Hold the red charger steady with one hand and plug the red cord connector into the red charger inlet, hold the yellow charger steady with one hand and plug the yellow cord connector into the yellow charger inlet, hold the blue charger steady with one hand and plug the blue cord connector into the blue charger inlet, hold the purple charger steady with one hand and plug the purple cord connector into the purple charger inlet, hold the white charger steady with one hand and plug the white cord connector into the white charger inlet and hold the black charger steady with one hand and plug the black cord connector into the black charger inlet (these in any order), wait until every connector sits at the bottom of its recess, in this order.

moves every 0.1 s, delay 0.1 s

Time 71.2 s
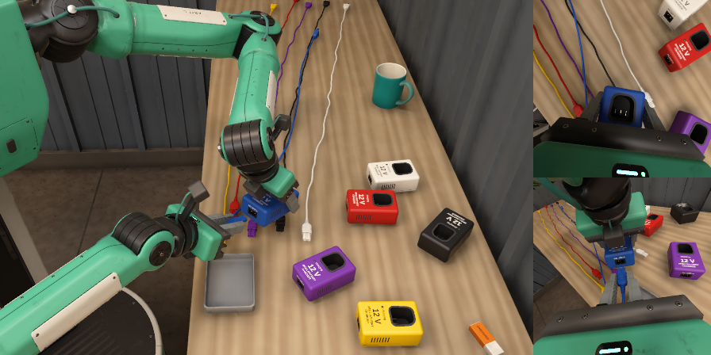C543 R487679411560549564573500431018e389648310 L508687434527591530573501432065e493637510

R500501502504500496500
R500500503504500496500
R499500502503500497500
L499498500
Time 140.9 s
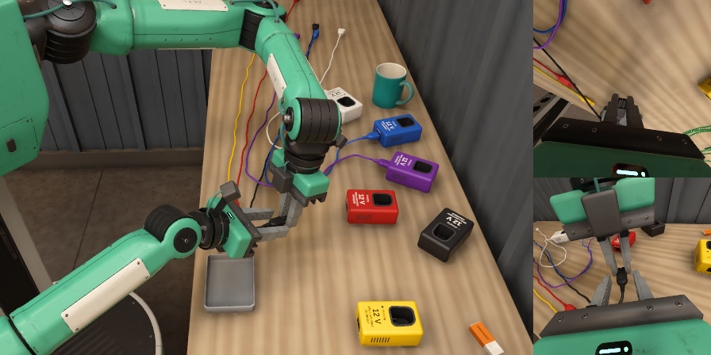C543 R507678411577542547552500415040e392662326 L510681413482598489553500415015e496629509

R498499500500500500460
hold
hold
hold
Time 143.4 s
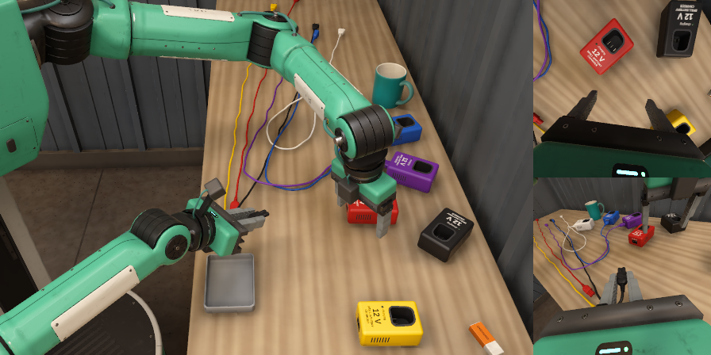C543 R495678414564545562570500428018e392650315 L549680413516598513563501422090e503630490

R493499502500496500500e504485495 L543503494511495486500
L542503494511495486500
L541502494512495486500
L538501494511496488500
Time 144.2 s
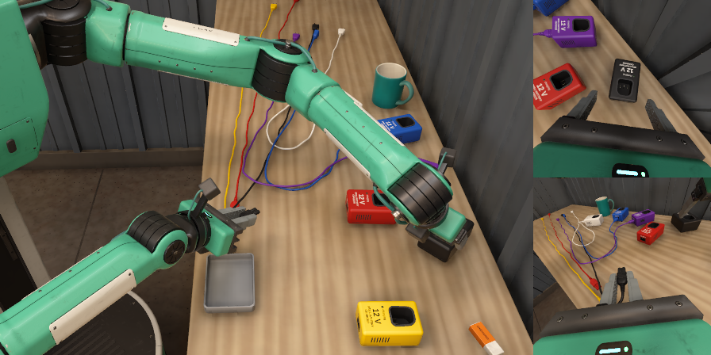C543 R493678415561545565573500432018e393647313 L580683409540582542572500431090e506630464

hold
hold
R498499499
hold
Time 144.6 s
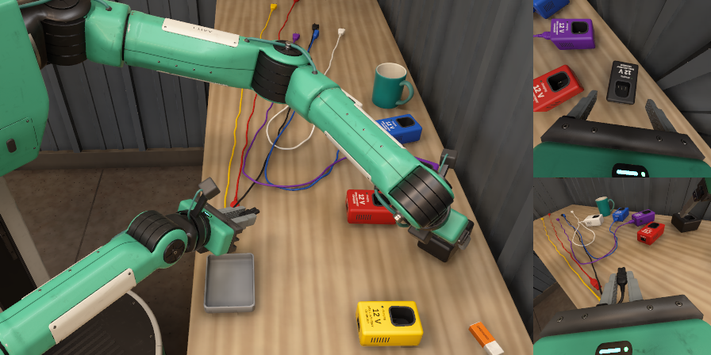C543 R492678415561545565573500432018e393647313 L580683409541581542572500431090e506630464

hold
hold
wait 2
L500503502
L503508505
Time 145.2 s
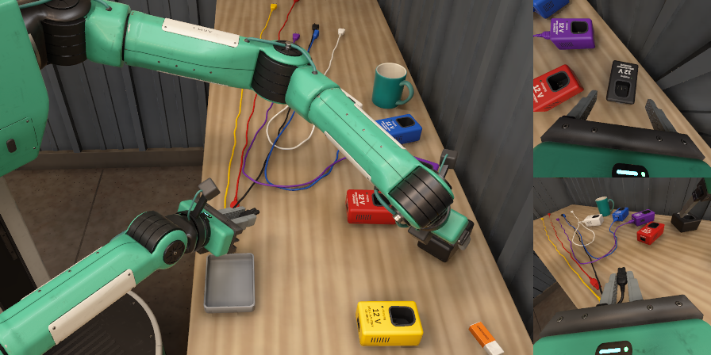C543 R492678415561545565573500432018e393647313 L581684410541581542572500431090e506630464

L506514508
L507518510
L508519511
L508517510
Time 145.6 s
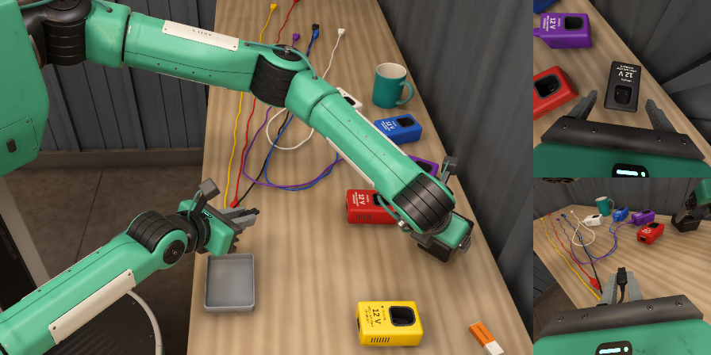C543 R492678415561545565573500432018e393647313 L584692414541581542572500431090e506633464

L507516509
L507514508
L505510506
L502506504
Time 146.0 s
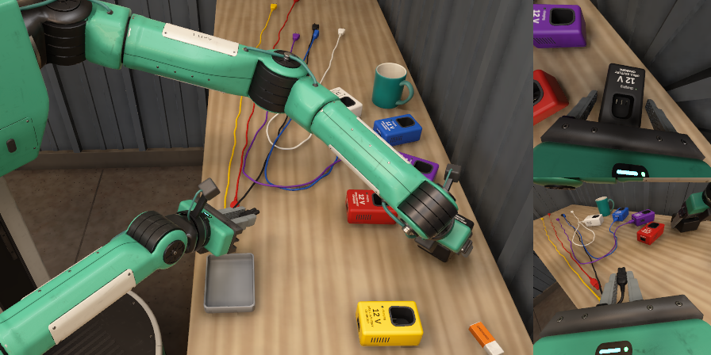C543 R492678415561545565573500432018e393647313 L588698417541581542572500431090e505635463

hold
hold
L498498500500500500460
L499498500500500500460
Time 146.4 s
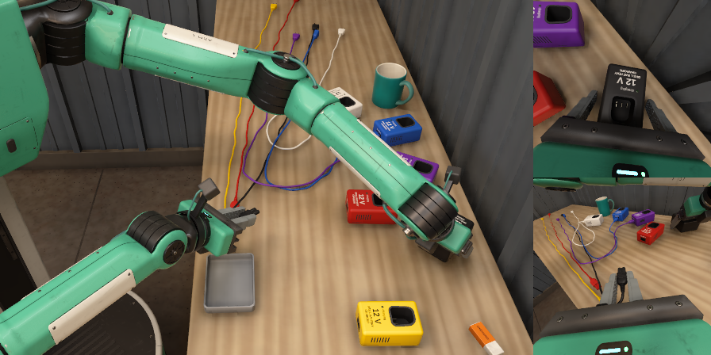C543 R492678415561545565573500432018e393647313 L588699418541581542572500431078e505636463

L499498500500500500460
L498498500500500500490
L498498500500500500490
L498498501500500500490
hold
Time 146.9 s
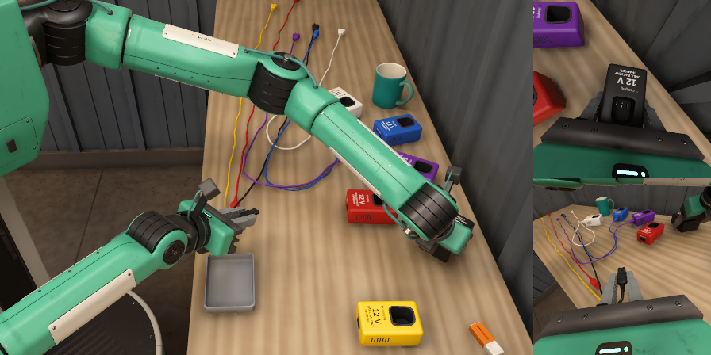C543 R492678415561545565573500432018e393647313 L588699418541581542572500431065e505636463

hold
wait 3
L499492500
L498485500
L497476500500501499500
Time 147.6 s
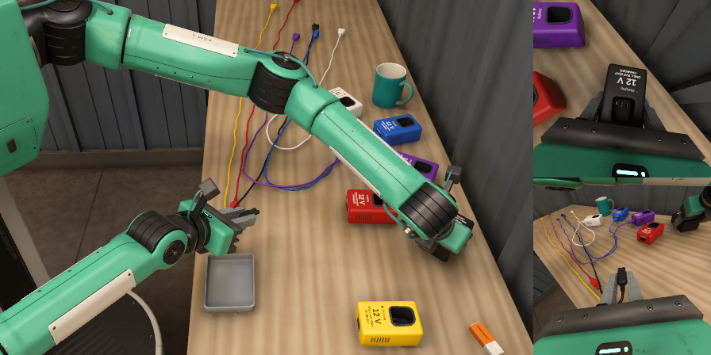C543 R493678415561545565573500432018e393647313 L588698418540581542572500431065e505635464

L496471500500503499500
L493474502500508500500
L490482503501513500500
R498499501 L488488504501517499500
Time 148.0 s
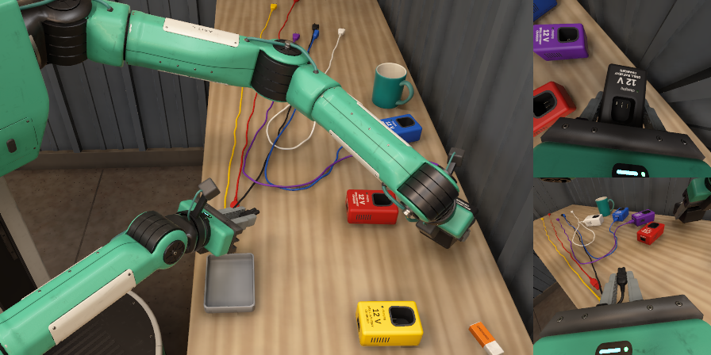C543 R492678415561545565573500432018e393647313 L586688418545581539565500424065e506631473

L486491503501518499500
L485492503501519499500
L486492503500519499500
L486492503500519499500
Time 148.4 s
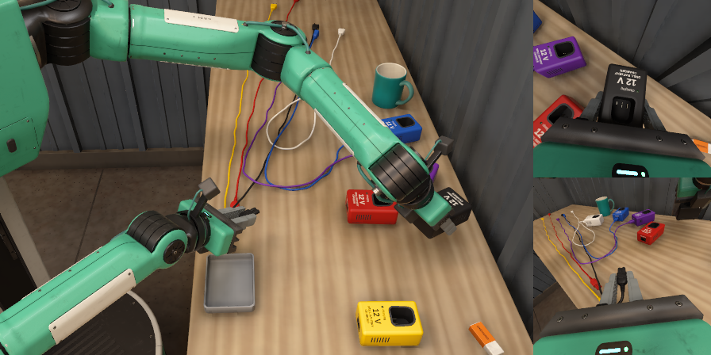C543 R492678415561545565573500432018e393647313 L581684419555580525542500409065e504628488

L485492503501519498500
L485492503501519498500
L485492503500518499500
L485493502500518499500
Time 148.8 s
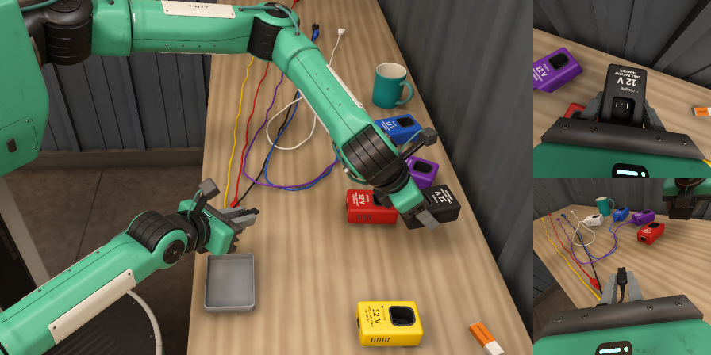C543 R492678415561545565573500432018e393647313 L575682421562578509514500401065e501625501

L484495502500519499500
L484497503500519499500
L484497503499519499500
L484498502499519499500
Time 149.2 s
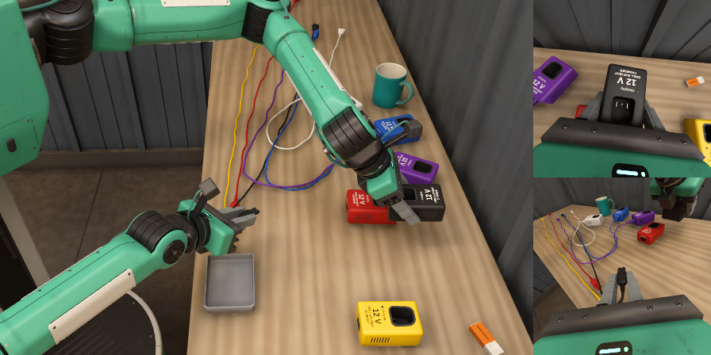C543 R492678415561545565573500432018e393647313 L568680422563577491485500401065e496621513

L483498502500519499500
L483498503500519498500
L483498503499519498500
L483498503499519499500
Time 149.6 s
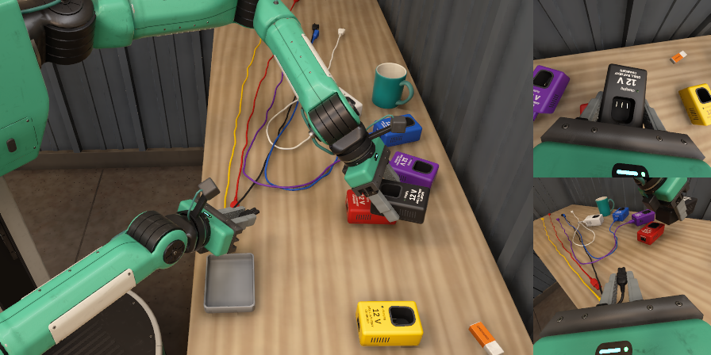C543 R492678415561545565573500432018e393647313 L562680423559576472457501410065e491617522

L482498502499519499500
L482499503499519499500
L482499503499519499500
L482498503499519499500
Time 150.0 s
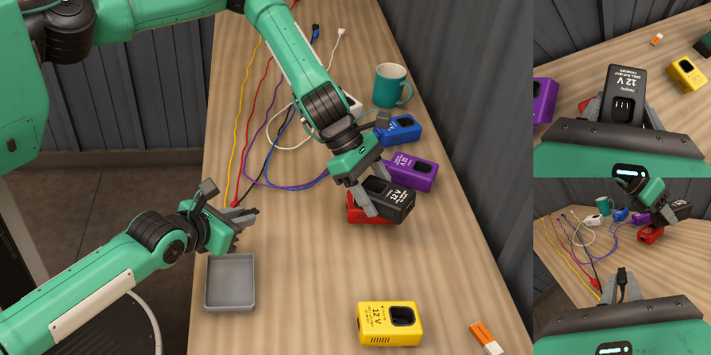C543 R492678415561545565573500432018e393647313 L554680424550574455433500426065e485613529

L482498503499519500500
L481498504499520500500
L481498504499519499500
L481498504499519499500
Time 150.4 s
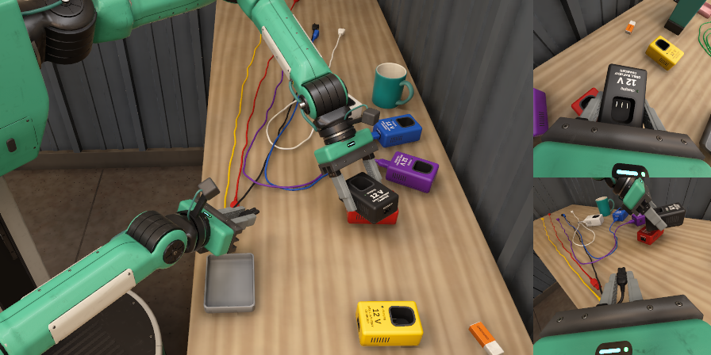C543 R492678415561545565573500432018e393647313 L547680426535573442414500448065e481609534

L481498504499519500500
L480498504499520500500
L480499503498520499500
L480499504498520499500
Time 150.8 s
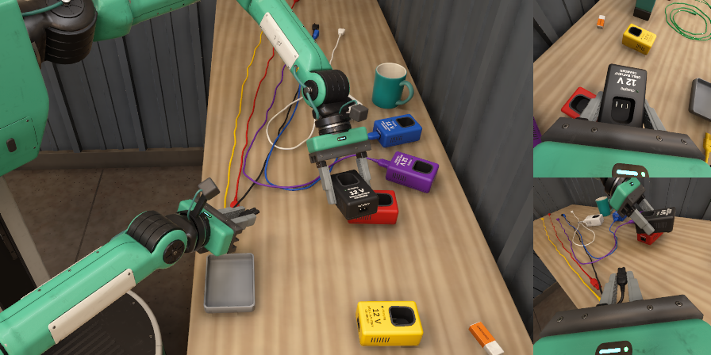C543 R492678415561545565573500432018e393647313 L539680427517572433403500475065e479607536

L480499505499519500500
L480500505499519500500
L480502505499520500500
L481504505498520500500
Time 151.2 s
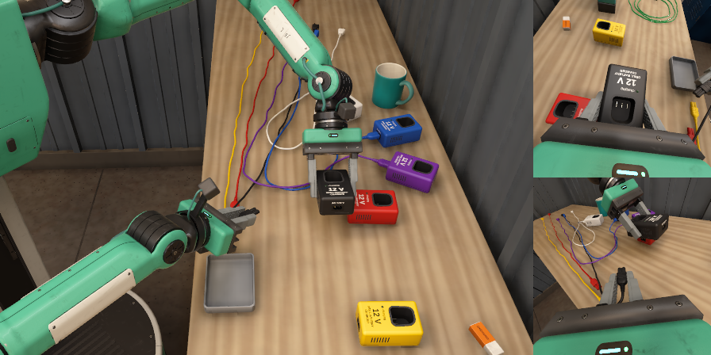C543 R492678415561545565573500432018e393647313 L531681430497571429400500504065e479607537

L480505506498519500500
L481504507499519500500
L480504507499519501500
L481504506499519501500
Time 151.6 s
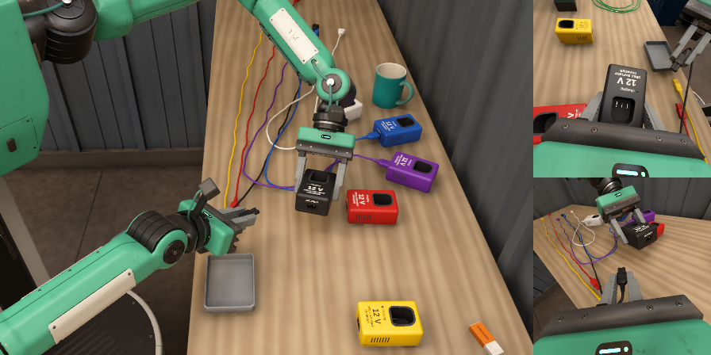C543 R492678415561545565573500432018e393647313 L523683432476569432406500533065e480609535

L481505506499519500500
L481505507499519500500
L481504507499518501500
L481501501500514501500
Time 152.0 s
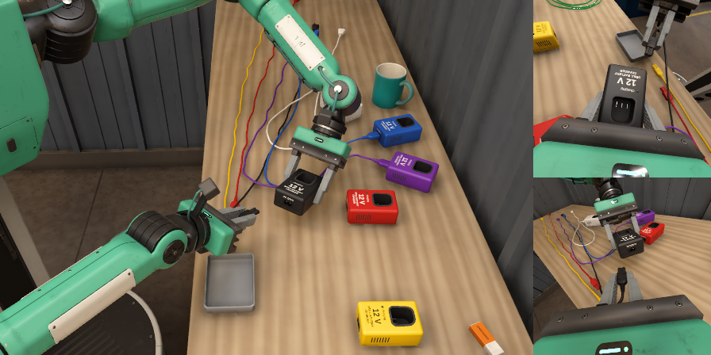C543 R492678415561545565573500432018e393647313 L515686435457568440419500559065e483611532

L481499495500510500500
L484497492500505500500
L488496492
L494497495499501500500
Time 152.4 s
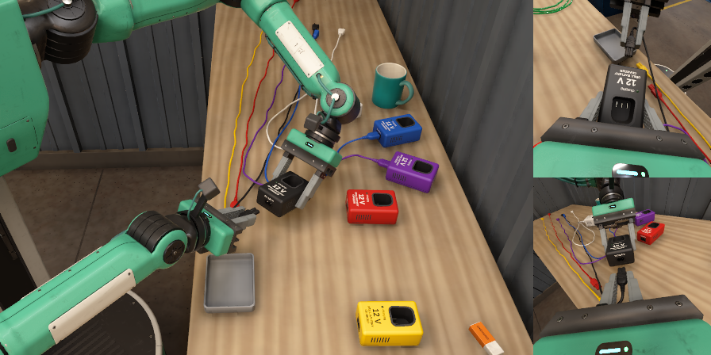C543 R492678415561545565573500432018e393647313 L508686433449567446427500568065e484613531

hold
L499499500500500500500
hold
hold
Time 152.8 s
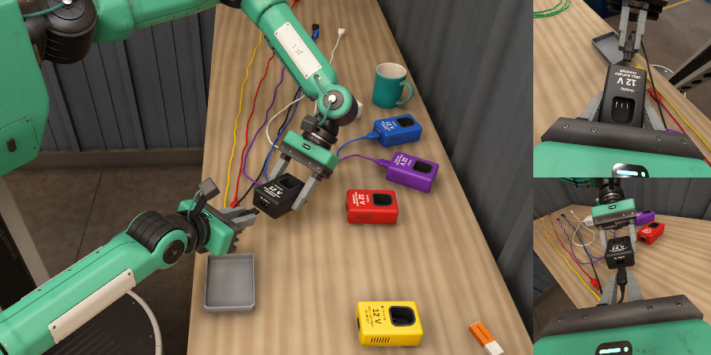C543 R492678415561545565573500432018e393647313 L508686432449567446427500569065e484613531

hold
R501498504
R504498508500501499500
R505499509 L499498500
R504499508
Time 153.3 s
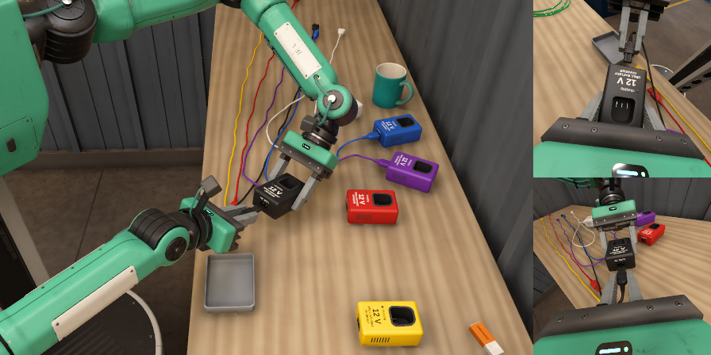C543 R494678417562545565573500431018e394648316 L508686432449567446427500569065e484613531

R503500505
R502502503
R501503503
R501503504
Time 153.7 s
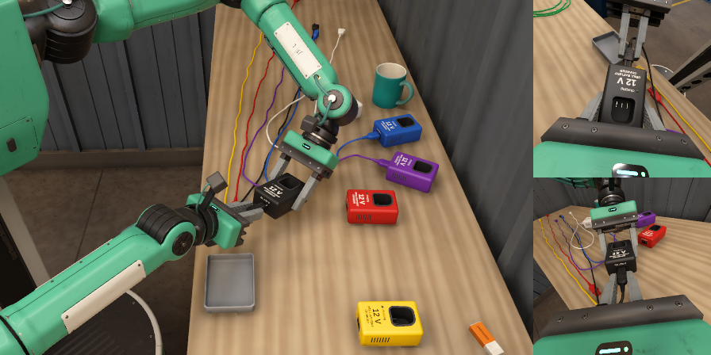C543 R496679419562545565572500431018e396649318 L508686432449567446427500569065e484613531

R501501503
R501500503
R501499503
R502499503
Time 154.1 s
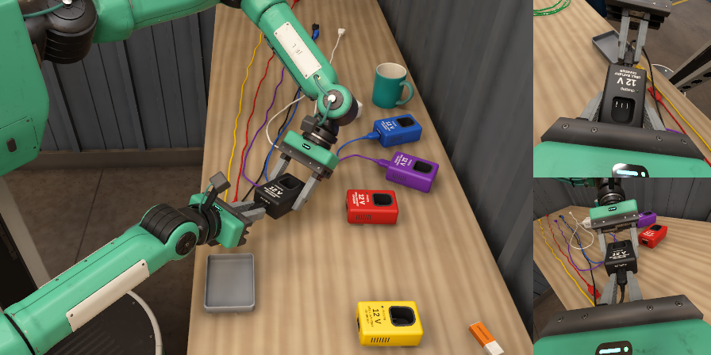C543 R497679421562545565572500431018e397649319 L508686433449568446427500569065e484613531

hold
R500499502
hold
hold
R500499502
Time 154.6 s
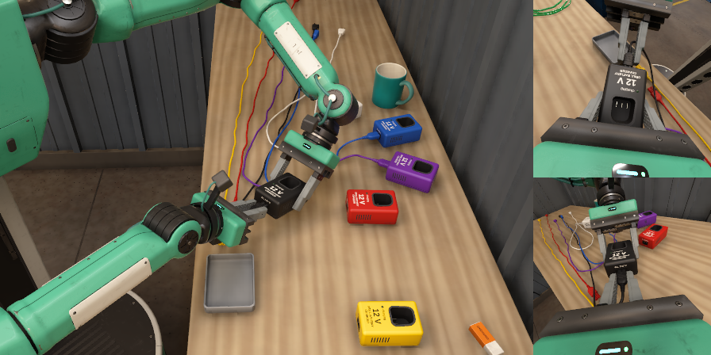C543 R497679421562545565572500431018e397649320 L508686433449567446427500569065e484613531

R502500504
R503500506
R505501507
R506501509
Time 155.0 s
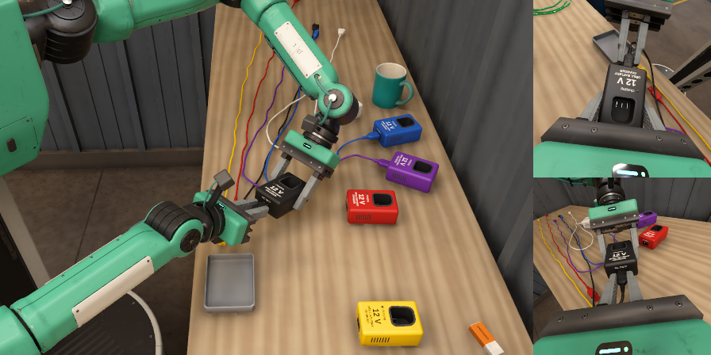C543 R499680422562545565572500431018e398649321 L509686433450568446427500568065e484613531

R507501510
R506501509
R504501508
R504501507
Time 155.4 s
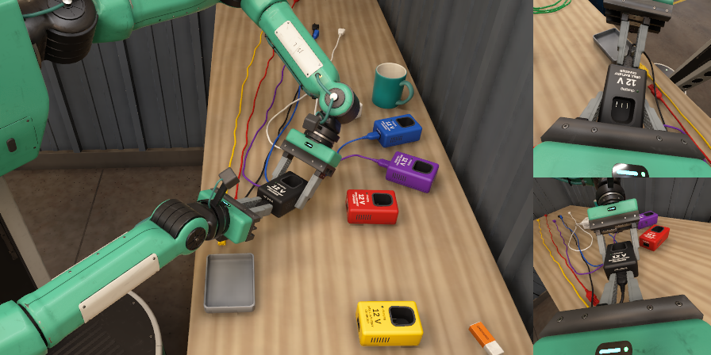C543 R500680424562545565573500431018e399649323 L509687434450568447427500568065e484612531

hold
R502500505
R499499502
R496498499e501498499
R494498496
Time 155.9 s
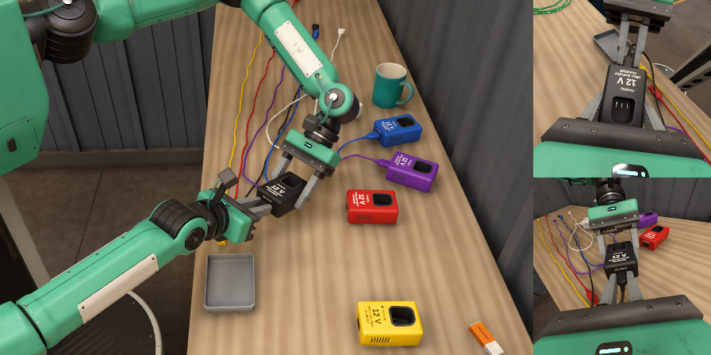C543 R499680423562545565572500431018e399648322 L508686433450568446427500569065e484613531

R494497496
R495498496
R496498497
hold
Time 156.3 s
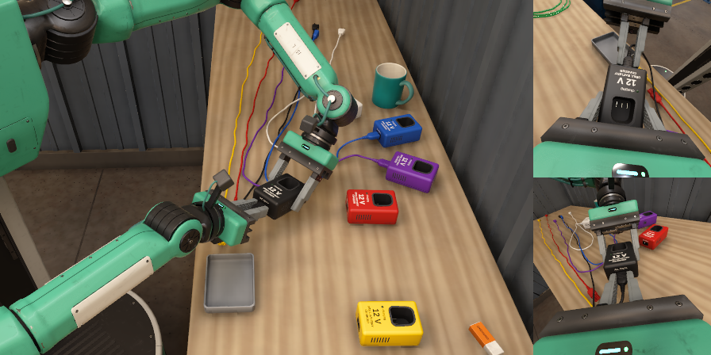C543 R498679421562545565572500431018e397649320 L507686432449567446428500569065e484613531

hold
R497498498499500500522
hold
hold
hold
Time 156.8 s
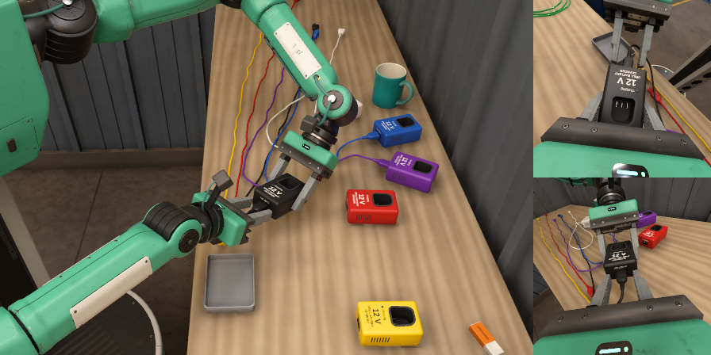C543 R498679421562545564572499431040e397648320 L508686432449567446427500569065e484613531

hold
hold
R497494499
R495489498 L499498501
R493483495 L502499503
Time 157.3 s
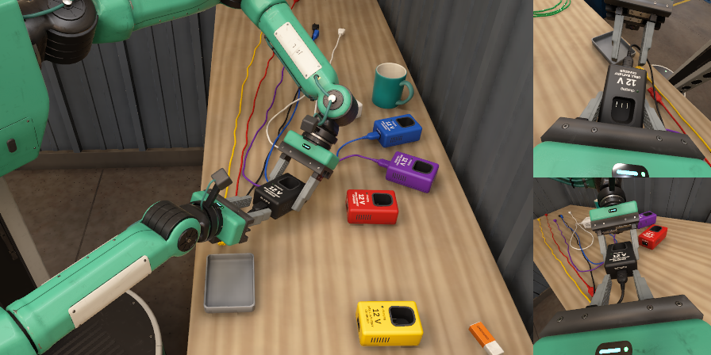C543 R497677421562545564572499431040e397648319 L508686432449567446427500569065e484613531

R492479493 L507500504
R493481494501500500500 L515501498501500499500e509503491
R495487497 L521500489503500498500
R497493498 L525498474504500496500
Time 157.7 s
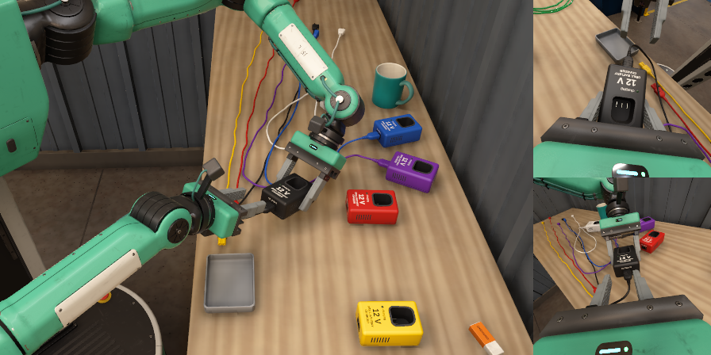C543 R495670418562545565572500431040e396645315 L514687431450569447428500569065e487614527

L525498462505499495500
L526496456505499494500
L526495455505500494500
L524497457505500495500
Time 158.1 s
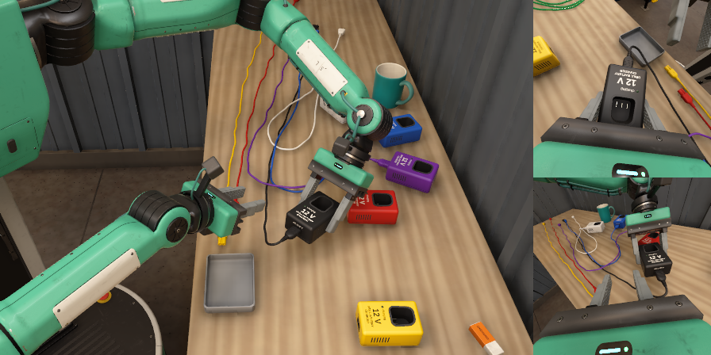C543 R495669418562545565572500431040e396645315 L526686413455576453427500569065e497620512

L522501461504499495500
L516510472503499496500
L509520483502499498500
L503524493
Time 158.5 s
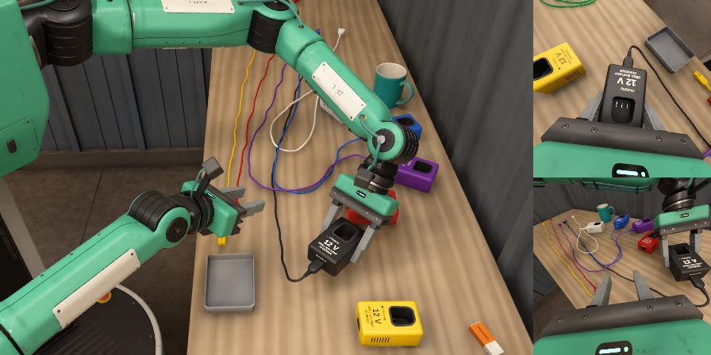C543 R494669418562545565572500431040e396645315 L534692401459581457427499568065e502625497

L500522498
L499514500
L498507500
hold
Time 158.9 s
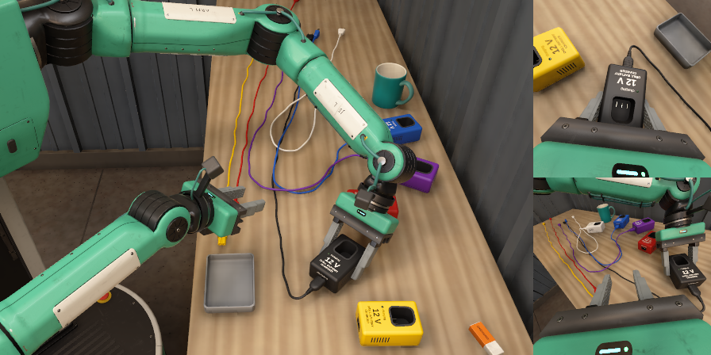C543 R494669418562545565572500431040e396645315 L534699400460581457427500568065e502628496

L498500500500500499525
hold
hold
hold
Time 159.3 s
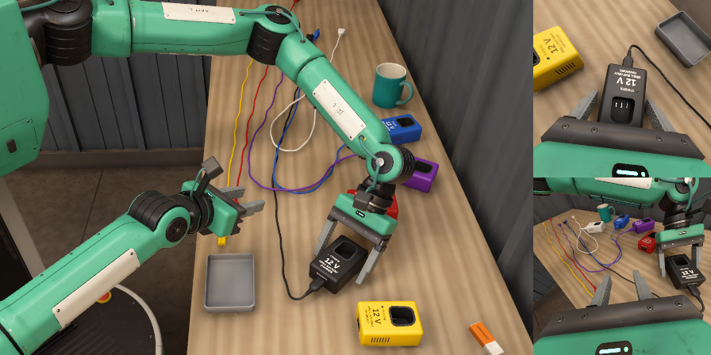C543 R494669418562545565572500431040e396645315 L534699400460581457427500568090e502628496

L499498500
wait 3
R495497494500502500500 L501493503
R491495485500505500500e490502490 L505486507
R486493474500508500500e481507484 L509477512
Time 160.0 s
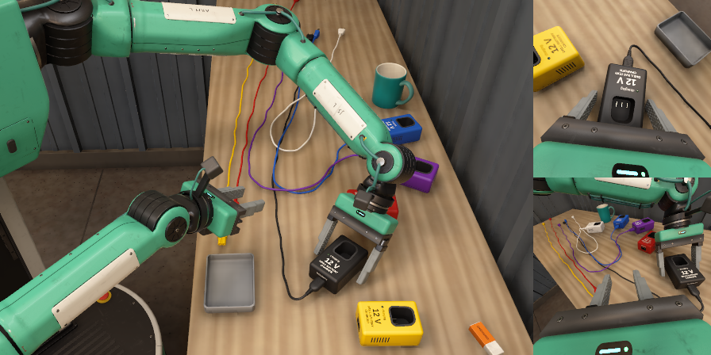C543 R494669416563545563571500429040e393646313 L535698401460581457427500568090e502626497

R482491465500510500500 L510470515501500500500
R480491461500511501500 L505469517502498499500
R481490462500511500500 L496471519503495497500
R485493472500509500500 L481478519506491495500
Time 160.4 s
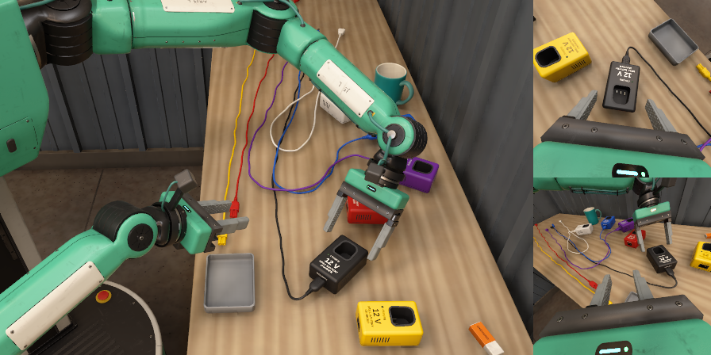C543 R486665401572545553559500419040e380652304 L538686408462582458425500566090e500621504

R490495482500506500500 L469483519508488494460
R495497491 L462490518510486493460
R498499497500501500500 L461495517511486493460
L460500517511486494470
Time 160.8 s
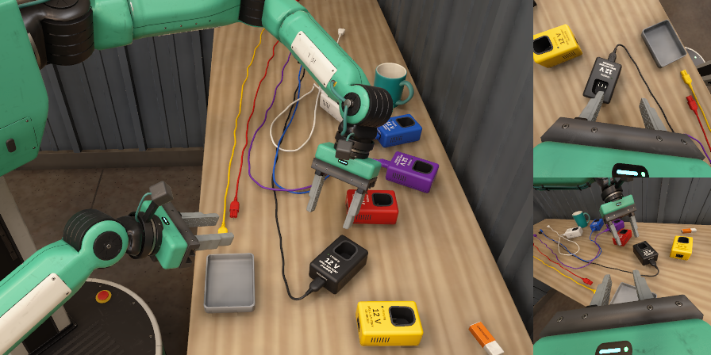C543 R483664393576545547553500415040e376654302 L525680416478590463414500551049e493614519

L459504518511486495500
L458505519511486496500
R498499500 L458506519512486496500
L458509520512485497500
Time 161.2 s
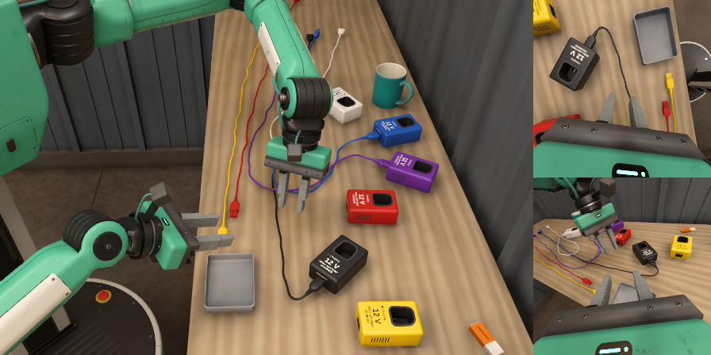C543 R483664394576545547553500415040e376654303 L507682424492597476405500532026e488612526

L459512519512485498500
L459516519512486498500
L463518517511488499500
L471515513508491499500
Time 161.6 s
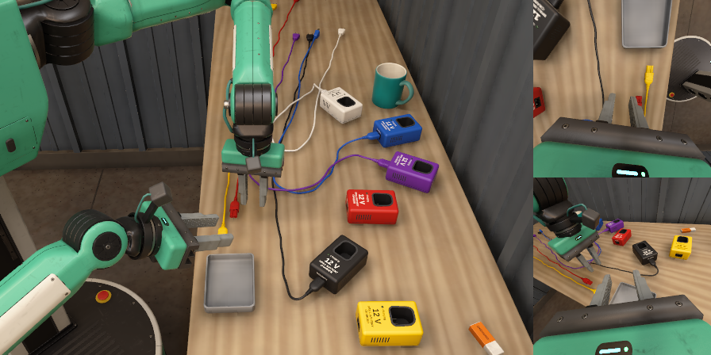C543 R483664393576545547553500415040e376654302 L490688432499600493401500511026e488613527

L480510508506494500500e506501494
Re503494498 L490505504503497500500
L497500501501499500500
hold
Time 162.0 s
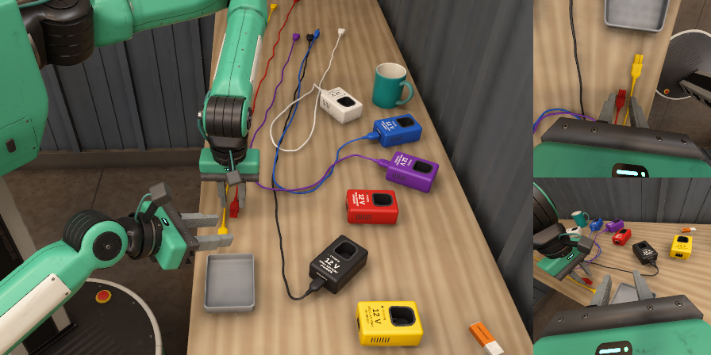C543 R483664393576545547553500415040e377653302 L483692435500600500400500503026e489613525

hold
L500503499
L501507499500501500500
L501511499
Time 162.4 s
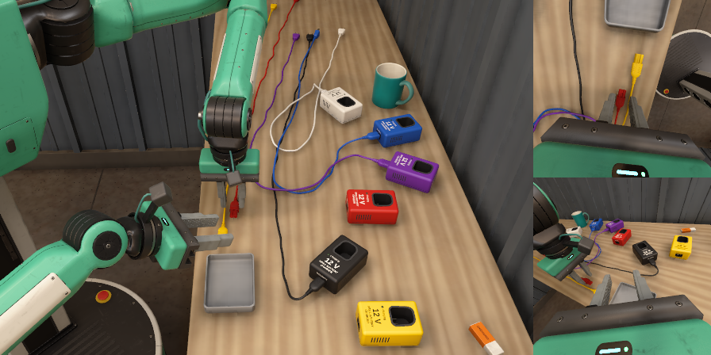C543 R483664393576545547553500415040e377653302 L483693435500600500400500503026e489614525

L500514499500501500500
L500514499
L500512499
L499508500
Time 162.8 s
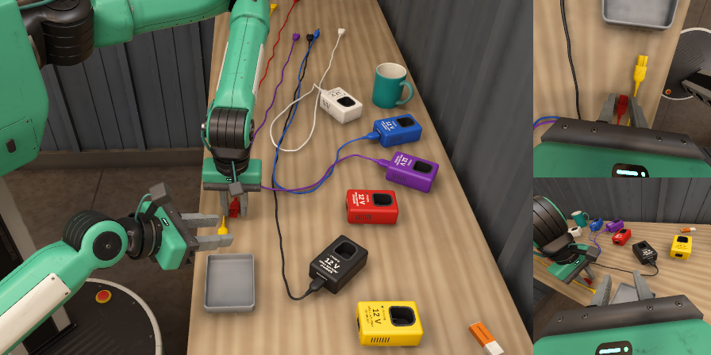C543 R483664393576545547553500415040e377653302 L484699435500600500400499504026e490616523

L498504501
L499505501
L499505500500501499475
hold
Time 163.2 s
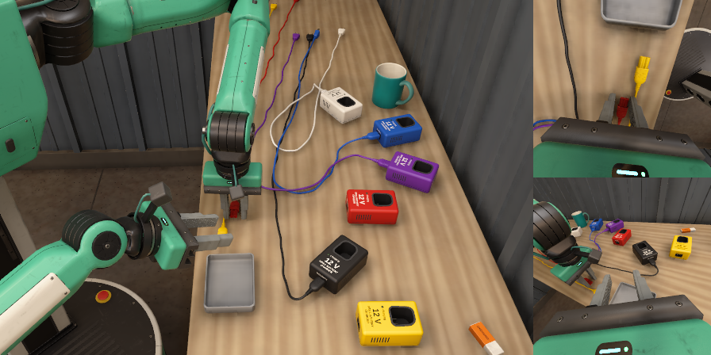C543 R483664393576545547553500415040e377653302 L484700435499600500400499504024e490616523

hold
hold
hold
hold
L502499501
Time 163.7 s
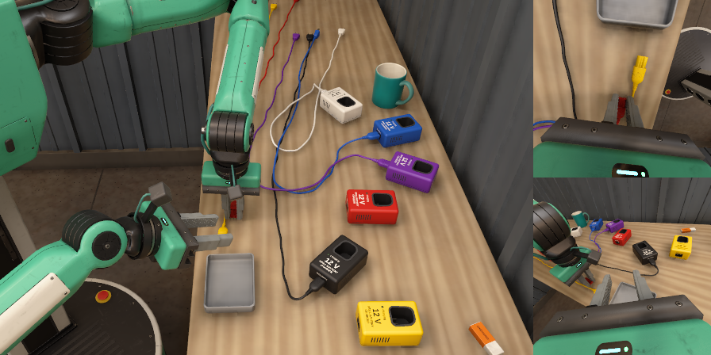C543 R483664393576545547553500415040e377653302 L483700435499600500400499505015e490616523

L502493501
L500483500500499499500
L499474499500497500500
L500477498501493500500
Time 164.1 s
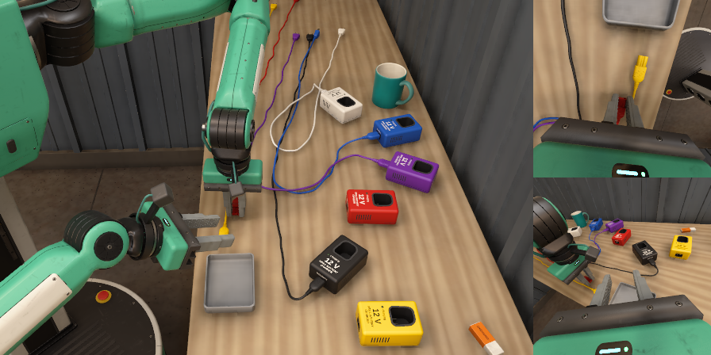C543 R483664393576545547553500415040e377653302 L484696435500600500400500504015e489614525

L504483496501488500500
L506491495502485500500
L507495494502482500500
L507496494502481500500
